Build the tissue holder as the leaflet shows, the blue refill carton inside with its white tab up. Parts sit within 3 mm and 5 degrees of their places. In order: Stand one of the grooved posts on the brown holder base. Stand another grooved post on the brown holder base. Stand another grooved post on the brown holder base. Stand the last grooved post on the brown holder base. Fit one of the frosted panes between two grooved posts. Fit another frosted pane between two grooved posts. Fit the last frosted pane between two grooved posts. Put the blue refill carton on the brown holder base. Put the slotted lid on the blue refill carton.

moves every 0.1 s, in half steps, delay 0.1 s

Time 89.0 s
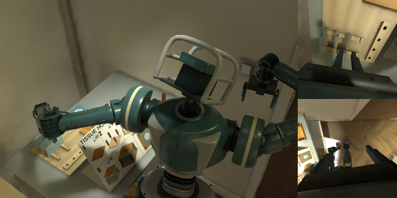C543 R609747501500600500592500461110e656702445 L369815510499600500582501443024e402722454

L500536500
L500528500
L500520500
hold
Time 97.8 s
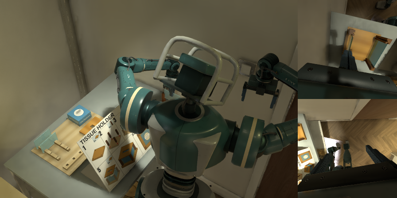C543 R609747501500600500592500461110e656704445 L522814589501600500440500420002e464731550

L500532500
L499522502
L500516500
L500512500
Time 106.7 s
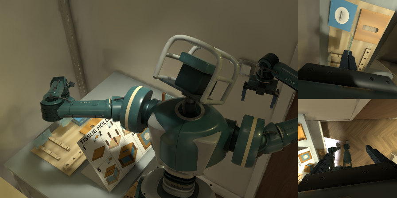C543 R609746501500600500592500460110e656703445 L388799542499600500582500443002e400718473

L586484572
L587484571501502498500
L588484569
L590484564
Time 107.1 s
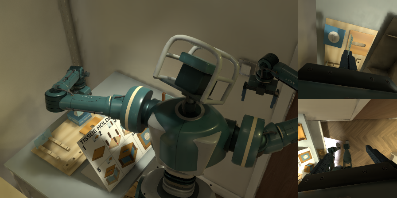C543 R609747501500600500592499461110e656703445 L406796558500600500582500443002e401719486

L594484557
L599484548500502500500
L605482542
L605482533
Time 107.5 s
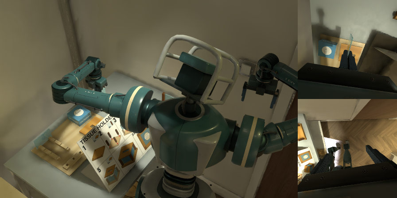C543 R609747501501600500592499461110e656703445 L426792570500600500582500442002e405721500

L607482525
L610482515
L612482507500502500500
L612482500e533500552
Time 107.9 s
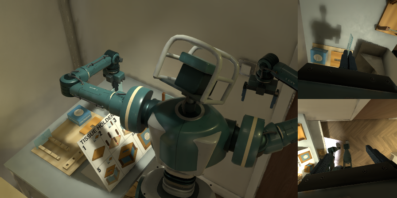C543 R609747501501600500592499461110e656703445 L449789576500600500581500442002e410723513

L611484493e536496554
L608484487
L609484485
L612484484501502498500
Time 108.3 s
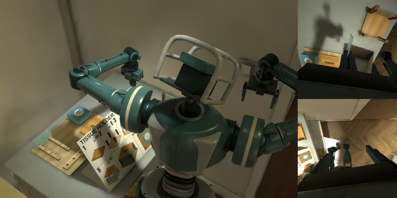C543 R609747501500600500592499460110e656703445 L472785575499600501581501441002e418723524

L612484484
L610484483
L612484484e571492553
L612486484
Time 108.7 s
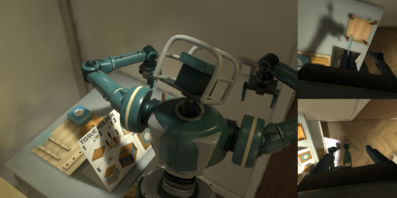C543 R609747501501600500592499461110e656703445 L496782572500600501581501441002e430723535

L607492484
L596512484
L577536490
L550564493
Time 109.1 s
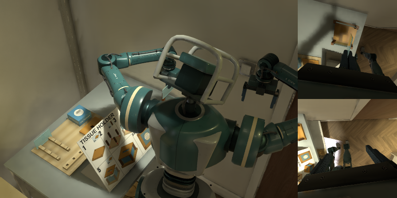C543 R609747501501600500592499461110e656703445 L518781569499600501581501441002e447723545

L527580497
L510576499
L503562499e509520500
L498544499
